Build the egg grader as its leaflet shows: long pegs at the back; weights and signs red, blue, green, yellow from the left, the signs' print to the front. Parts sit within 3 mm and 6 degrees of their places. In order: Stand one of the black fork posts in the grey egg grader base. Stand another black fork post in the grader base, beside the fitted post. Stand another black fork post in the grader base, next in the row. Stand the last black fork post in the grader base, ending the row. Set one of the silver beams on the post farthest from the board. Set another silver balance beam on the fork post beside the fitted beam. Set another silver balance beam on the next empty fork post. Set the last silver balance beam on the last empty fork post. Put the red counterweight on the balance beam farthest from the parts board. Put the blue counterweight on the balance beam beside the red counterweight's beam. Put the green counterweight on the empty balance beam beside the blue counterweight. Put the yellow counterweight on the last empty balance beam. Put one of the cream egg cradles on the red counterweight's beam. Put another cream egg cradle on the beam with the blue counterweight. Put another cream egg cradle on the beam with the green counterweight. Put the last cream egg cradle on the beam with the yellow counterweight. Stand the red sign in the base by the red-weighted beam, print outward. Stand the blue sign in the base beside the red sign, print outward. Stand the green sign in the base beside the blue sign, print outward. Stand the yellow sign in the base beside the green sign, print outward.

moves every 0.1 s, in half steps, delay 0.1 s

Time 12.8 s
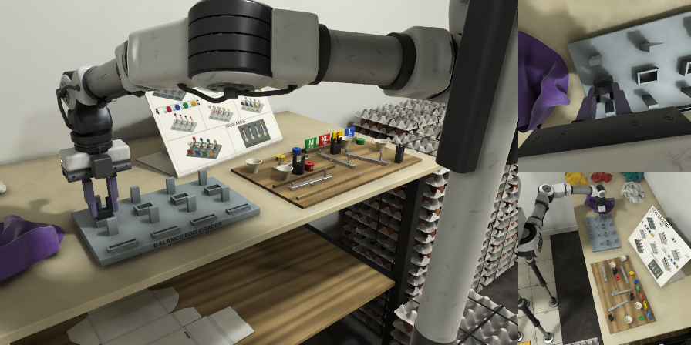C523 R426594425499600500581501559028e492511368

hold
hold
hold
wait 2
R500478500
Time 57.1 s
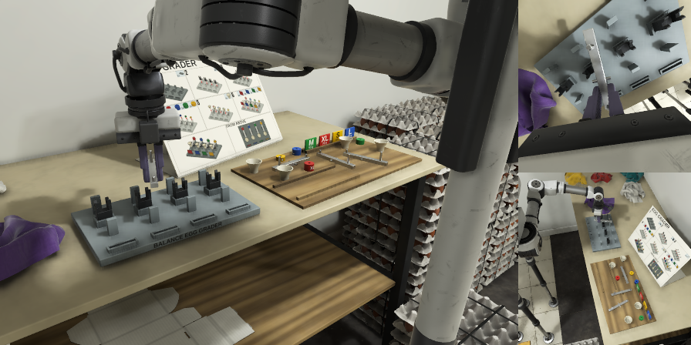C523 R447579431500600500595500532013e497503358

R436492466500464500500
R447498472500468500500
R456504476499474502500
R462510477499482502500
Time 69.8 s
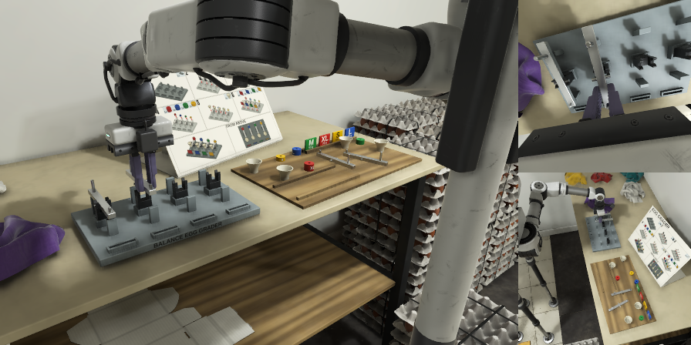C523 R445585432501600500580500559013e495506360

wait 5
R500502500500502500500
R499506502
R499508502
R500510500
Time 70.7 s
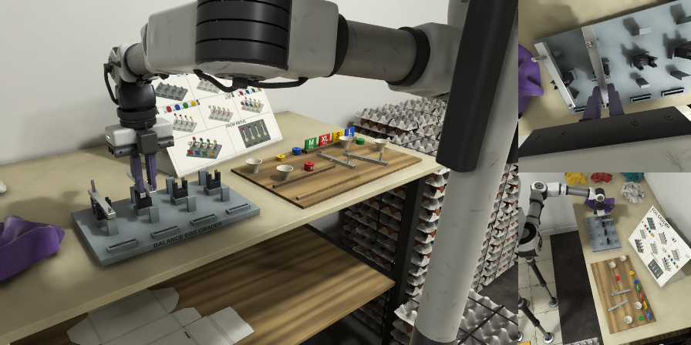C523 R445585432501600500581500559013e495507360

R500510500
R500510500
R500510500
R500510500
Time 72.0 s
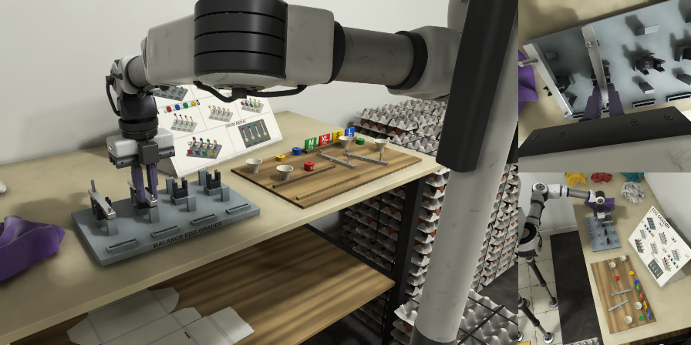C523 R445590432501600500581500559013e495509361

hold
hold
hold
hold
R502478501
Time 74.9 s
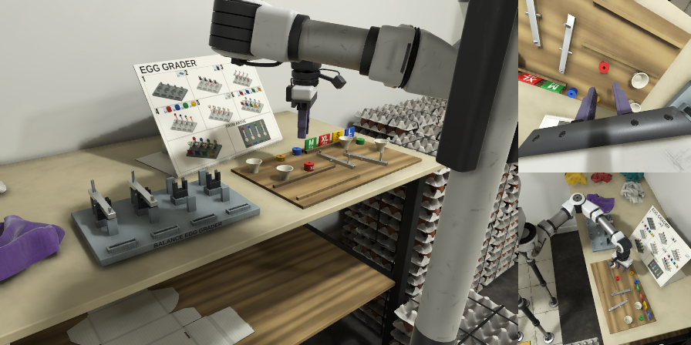C523 R529580506500600499468500405029e493510424

R562508553500566500500
R548512541500550500500
R539516535502536501500
R530526526503518499500
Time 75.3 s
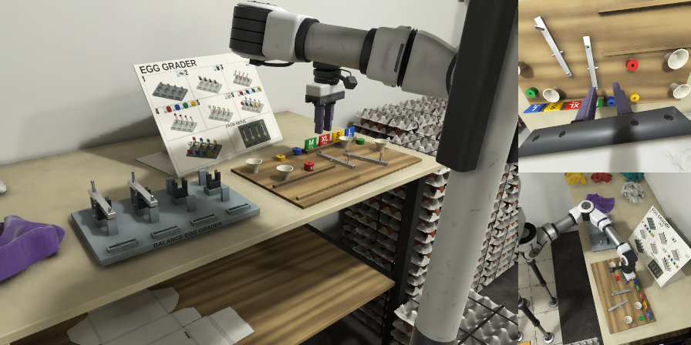C523 R543581517500600499429499429029e500512439

R522532520
R511530509500500500500
R505522504
R500512500
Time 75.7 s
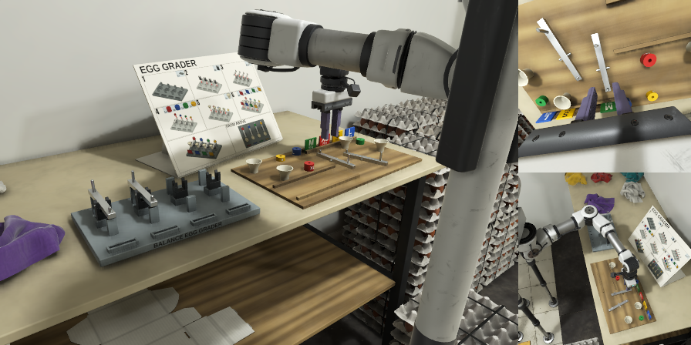C523 R547587521500600500424500435029e502516444

hold
hold
hold
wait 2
R497510501
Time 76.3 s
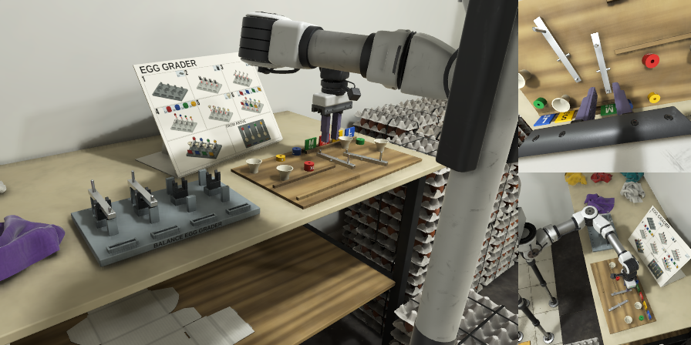C523 R547589521500600500424500435029e502517444

R497524501
R497536501
R497542501
R496544500
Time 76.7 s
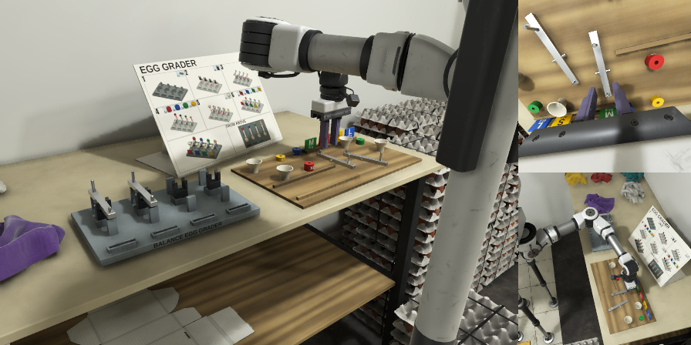C523 R547594522500600500424500435029e503519445

R498540499
R500532500
R502522501
R500512500
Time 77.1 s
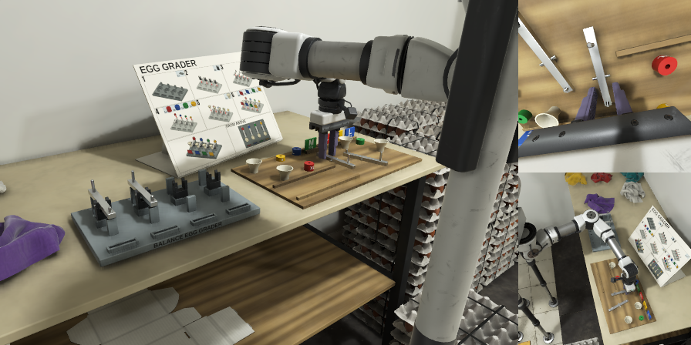C523 R546601522500600500424500435029e503523445

hold
hold
R500500500500500500479
hold
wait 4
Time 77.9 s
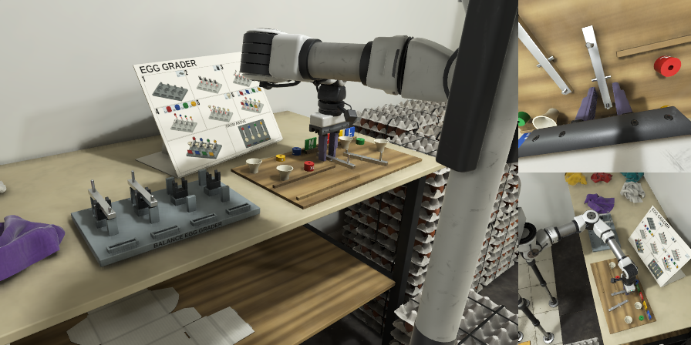C523 R546602522500600500424500435029e503523445

hold
hold
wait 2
R499480497
R494462493
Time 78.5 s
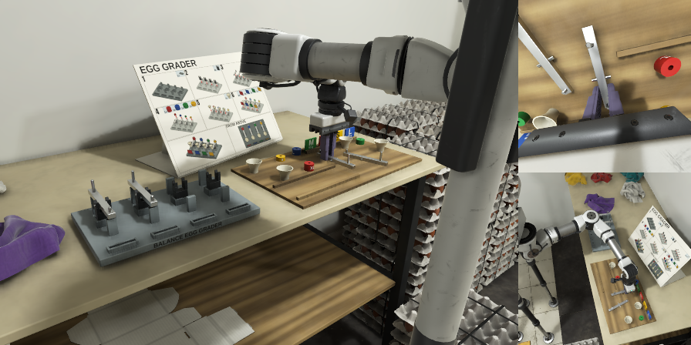C523 R546602522500600500424500435013e503523445

R481454483500494500500
R468462473500486500500
R459470464500464500500
R455476458498442499500e471490446
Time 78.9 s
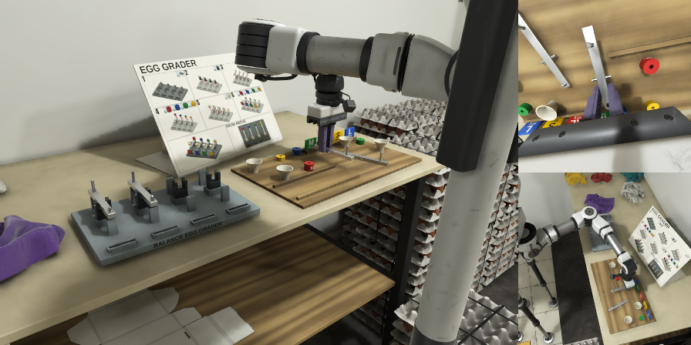C523 R543595519500600500427500432013e500519441

R446480450498428499500
R438484442498424499500
R430484436500424500500
R427486433500424500500
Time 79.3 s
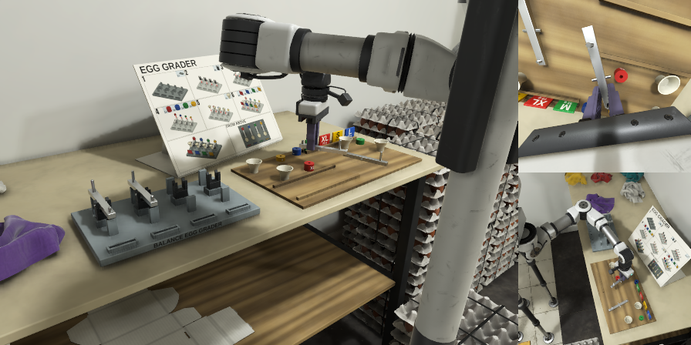C523 R532590509500600500465500406013e494516429

R425486432500424500500
R427486433498422499500
R427484433498422499500
R427484433500424500500
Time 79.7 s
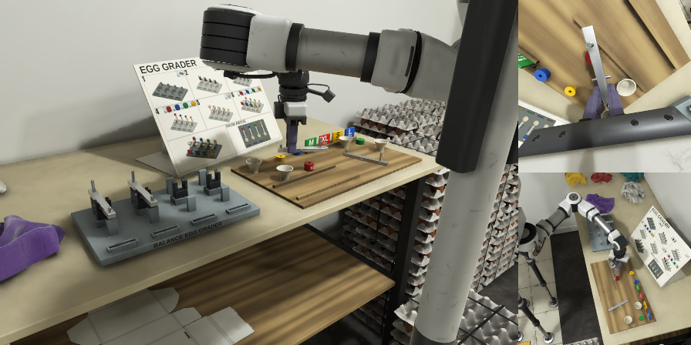C523 R517588495500600500518500402013e489513411

R425484432500424500500
R425486432498424499500
R425486432498424499500
R425486432500424500500
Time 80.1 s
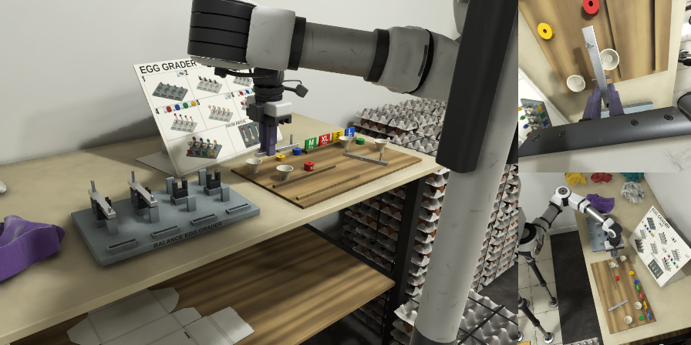C523 R502584481500600500566500425013e488509394

R425484432500422500500
R427484433497422501500e511490435
R426486435497424501500
R426488435500424500500
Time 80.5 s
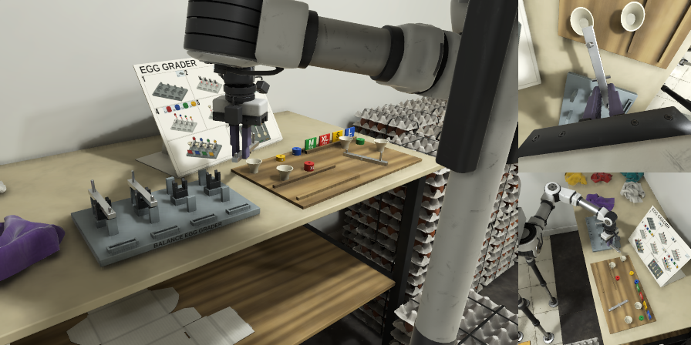C523 R487581467500600500596500470013e490506379

R427488433500424500500
R431488437500426500500
R442492448498430499500
R451498457500436500500
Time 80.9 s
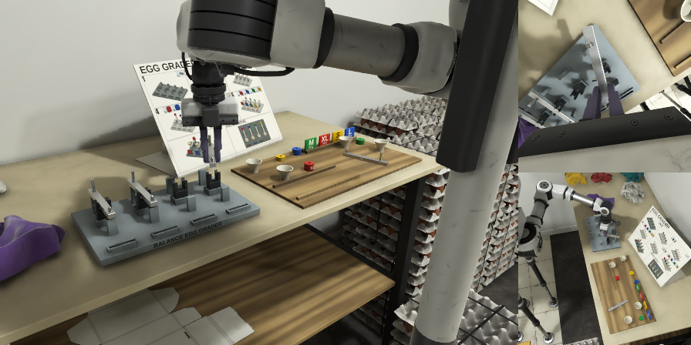C523 R472579454500600500597500523013e493504368

R461504463499450502500
R466508468499466502500
R474518475500482500500
R479528482
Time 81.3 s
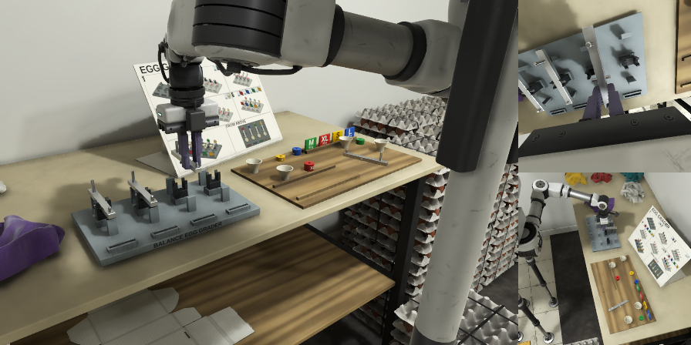C523 R464579446500600499583500556013e495503364

R489528491
R495520498
R500510500
R500504500
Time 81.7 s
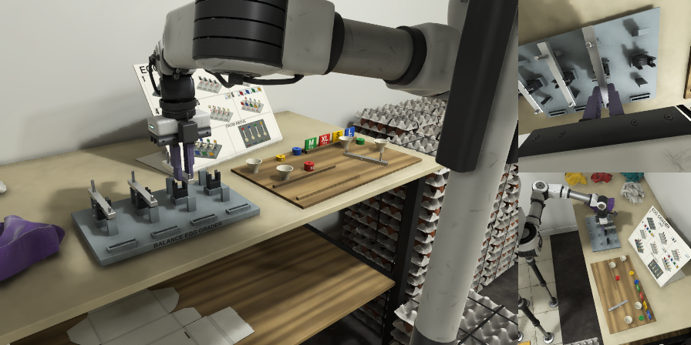C523 R461584444501600500581500559013e494506362

hold
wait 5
R500502500
R502506501
R502508501
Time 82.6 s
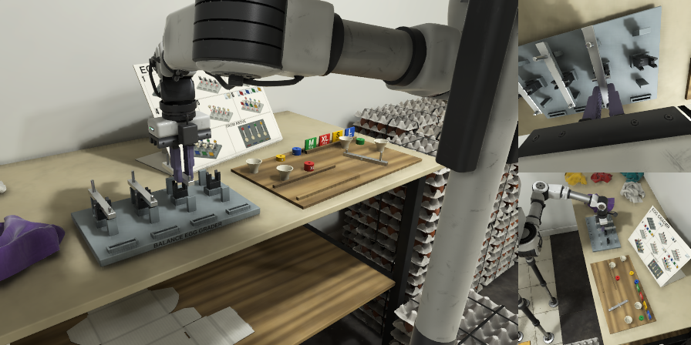C523 R461585444500600500581500559013e494507363

R502510501
R500510500
R499510502
R499510502
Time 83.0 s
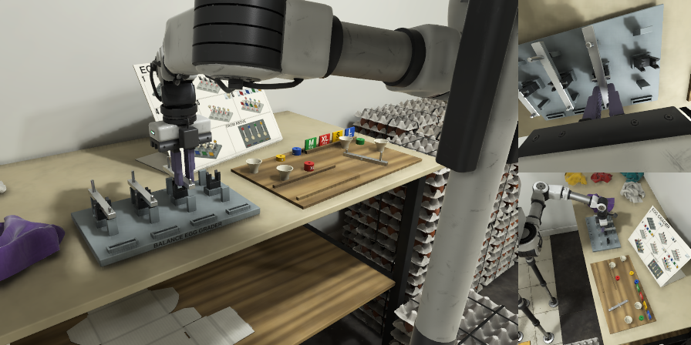C523 R461587444500600500581500559013e494508363

R500510500
R501510498
R501510498
R500510500
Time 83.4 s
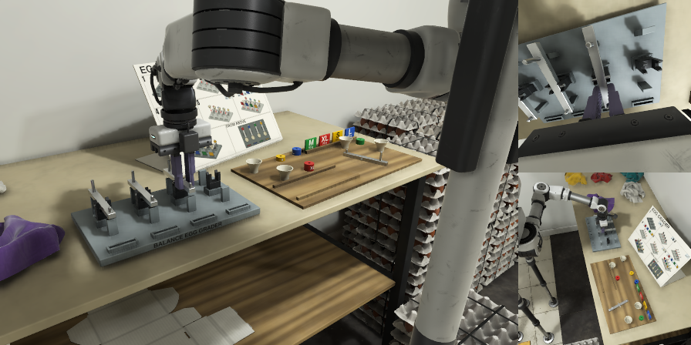C523 R461589444500600500581500559013e494509363

hold
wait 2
R500500500500500500511
hold
hold
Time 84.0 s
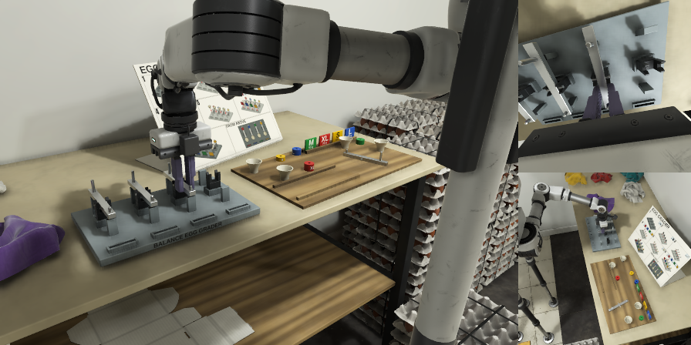C523 R461590444500600500581500559013e494509363

hold
hold
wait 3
R500480500
R502460501500500500505
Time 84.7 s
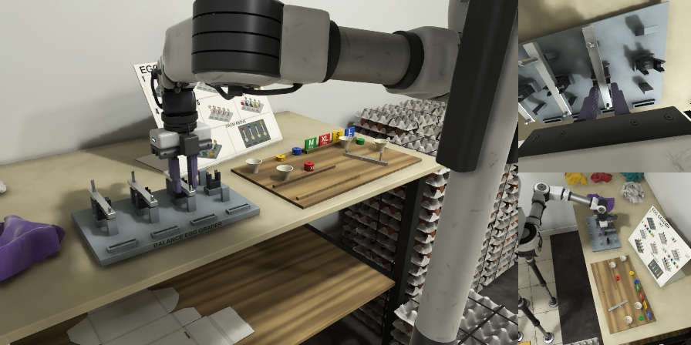C523 R461590444500600500581500559024e494509363

R515450511
R532454523500506500500
R546468535500526500500
R552480540500550500500
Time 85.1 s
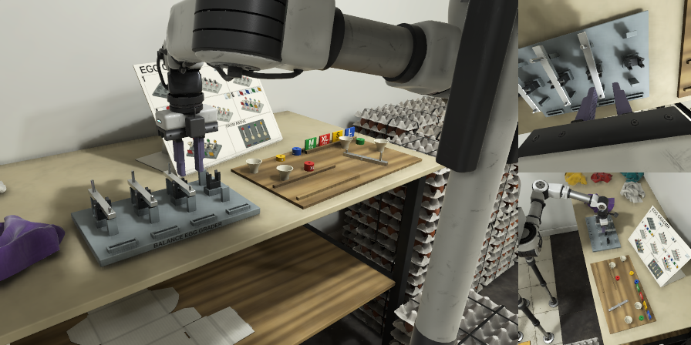C523 R465581447500600500583500556029e495504363

R567492551500566500500
R580496561500572500500
R590500568500574500500
R592500569500574500500
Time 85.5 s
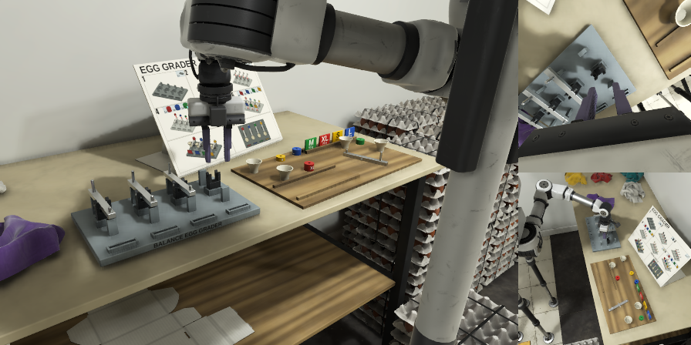C523 R479579458500600500599500514029e493503369

R593502571500572500500
R593502571501572498500
R593502571501572498500
R594500570500572500500
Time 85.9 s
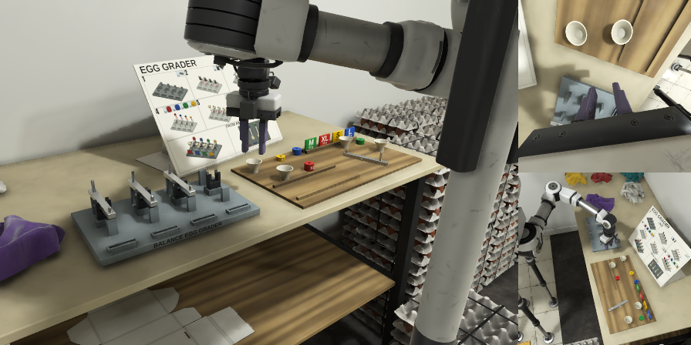C523 R498579472500600500593500463029e490504382

R594500570500572500500
R591500571500572500500
R591502571501572498500e504520596
R593502571501572498500
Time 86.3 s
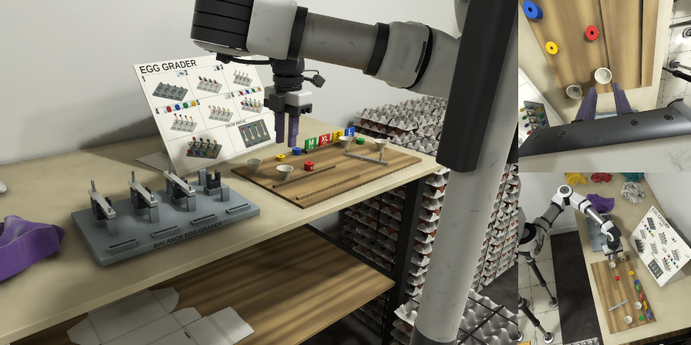C523 R517579487499600499563500422029e489506400

R593502571500570500500
R593500571502570501500
R593500571503572499500
R592502569501572498500
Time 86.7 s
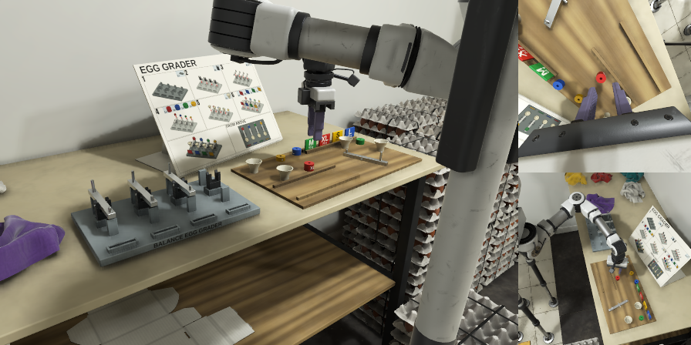C523 R536580501500600500518500402029e492509421

R591502571500572500500
R589502567500572500500
R577504558502568501500
R562508547503560499500
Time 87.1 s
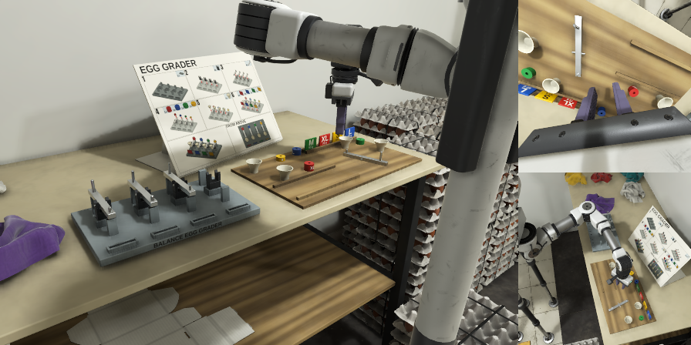C523 R554580515500600499467499406029e501511441

R549514539501546498500
R540518533500532500500
R531526524500516500500
R521532516
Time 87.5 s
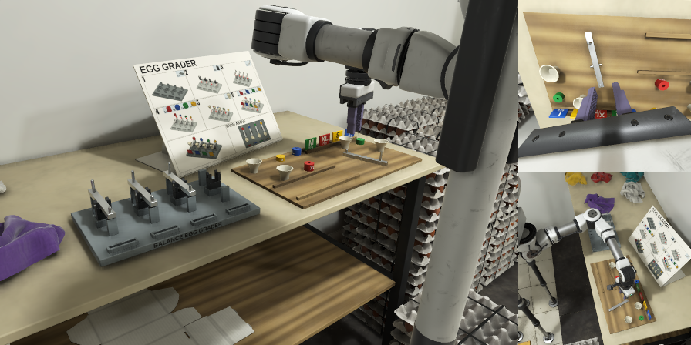C523 R564583523500600499441499419029e508514452

R512530507
R505520502502500501500
R500510500
hold
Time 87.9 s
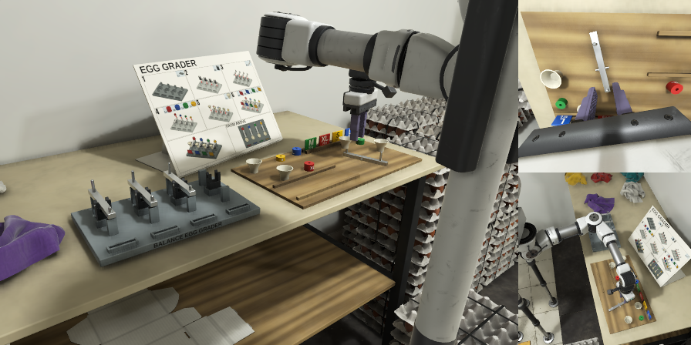C523 R566588524500600500440500420029e511517455

hold
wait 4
R500512500
R500524500
R502536501
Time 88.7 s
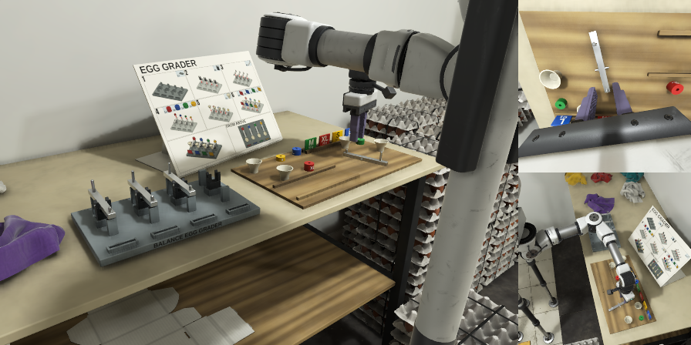C523 R566589524500600500440500420029e510517455

R502542501
R500544500
R500540500
R499532502
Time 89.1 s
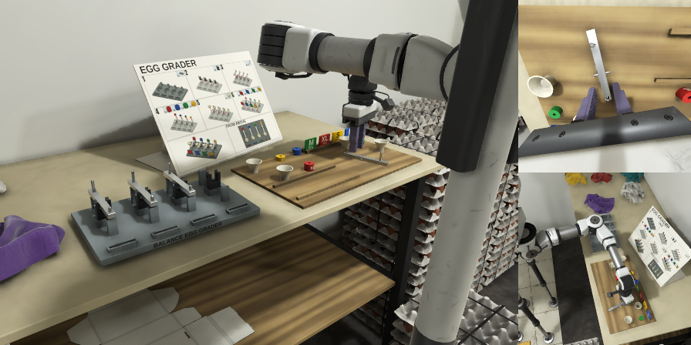C523 R567597524500600500440500420029e511521455

R500522500
R500512500
hold
hold
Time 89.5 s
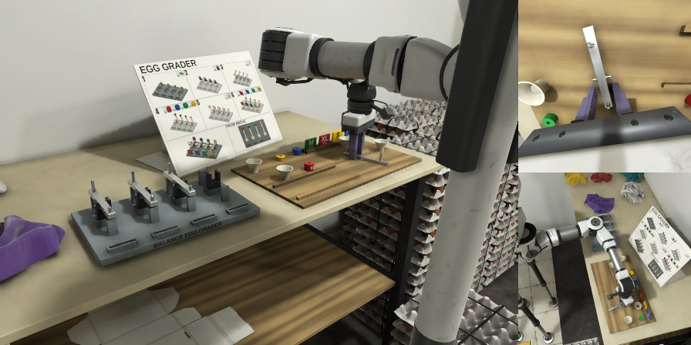C523 R567602524500600500440500420029e511524456

R500498500500500500479
hold
hold
hold
hold
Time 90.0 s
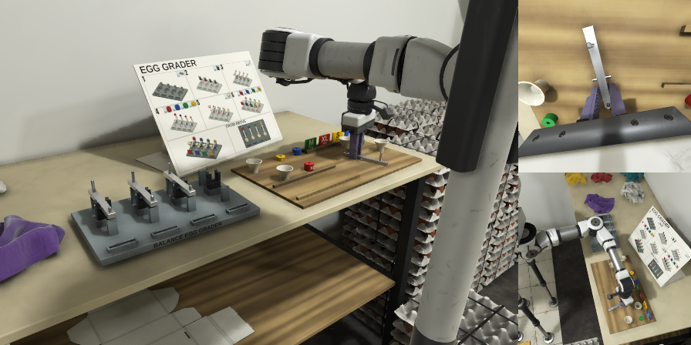C523 R567602524500600500440500420014e511524456

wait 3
R496482498
R492462494
R479454484500494500500
R466460474500484500500
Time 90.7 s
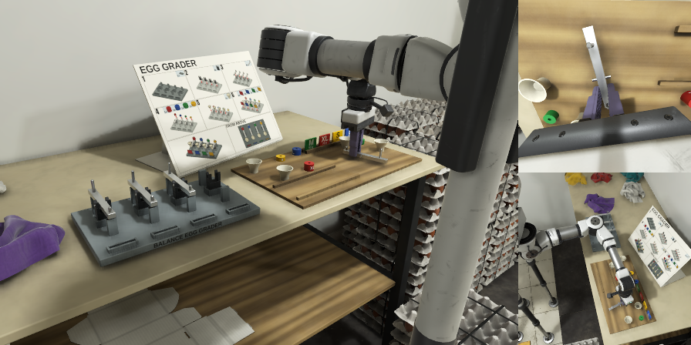C523 R566599524500600500440500420013e510522455

R454470465498462499500
R448476460498442499500e461488446
R437480450498428499500e456492435
R426482444500424500500
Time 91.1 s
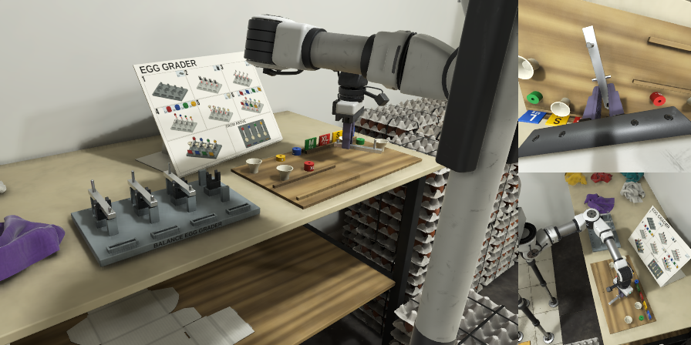C523 R557592517500600500461500408013e504518447

R420482439500422500500
R417484435500422500500
R414484436498422499500
R414484436498422499500
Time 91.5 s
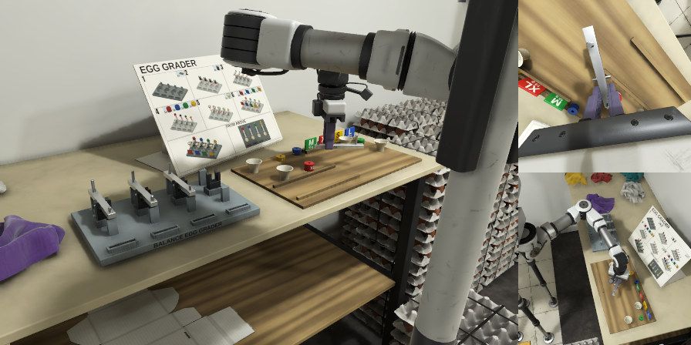C523 R542588505500600501514501401013e495515429

R417484435498422499500
R417484435499422502500
R415484434499422502500
R415484434498422499500
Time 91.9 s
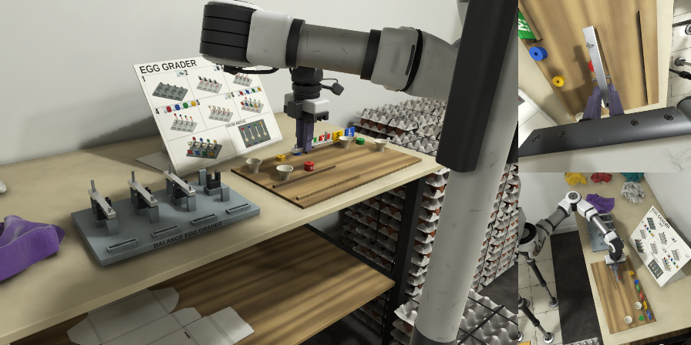C523 R525585492500600500564500423013e489511410

R414484436498422499500
R414484436498422499500
R414484436499424502500
R415484434499424502500
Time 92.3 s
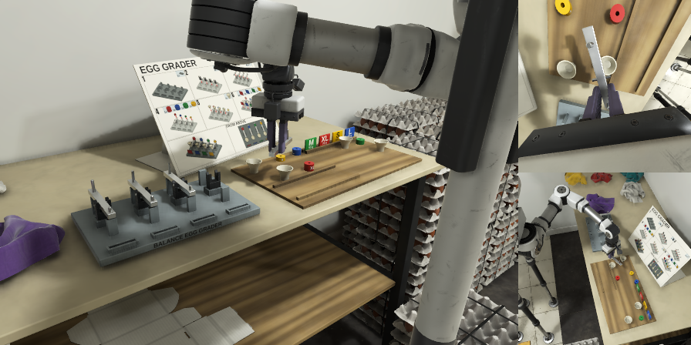C523 R507582479500600500595500468013e488507392

R419484436500424500500
R422486440500424500500e513492436
R431490448500428500500e512496448
R442496457498434499500
